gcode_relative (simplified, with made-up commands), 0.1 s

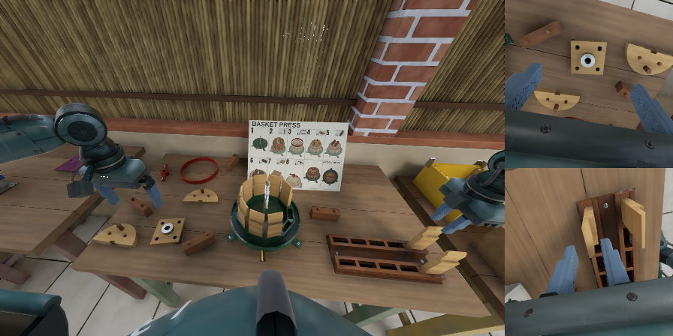R 419 -489 162, 1 0 -100, -100 -1 -1, 30. L 358 329 236, 0 0 -100, 0 100 0, 110. Base. Camera 114 8 575, 76 7 -64, 9 -100 0

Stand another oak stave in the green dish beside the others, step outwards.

G4 P0
